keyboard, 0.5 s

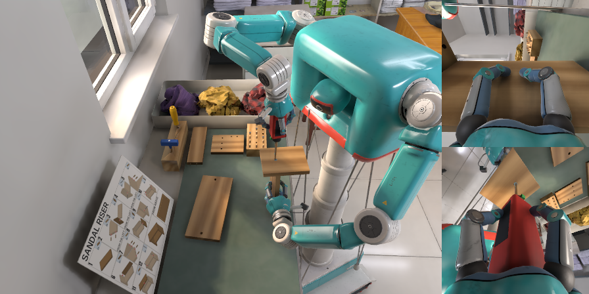R 140 662 807, 16 97 20, -6 -19 98, 36, tips 0 -33 122, 38 0 122, 0 16 122, -11 0 122. L 129 956 808, -8 -1 100, 70 71 7, 19, tips 0 19 122, 20 0 123, 0 -14 122, -13 0 122. Base. Camera 1090, -5 68 73, 100 7 0

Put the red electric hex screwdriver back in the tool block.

R> a7 r18 w6 i1 l1 x15 L> x15 thumb 0 0 -1 middle 1 0 0
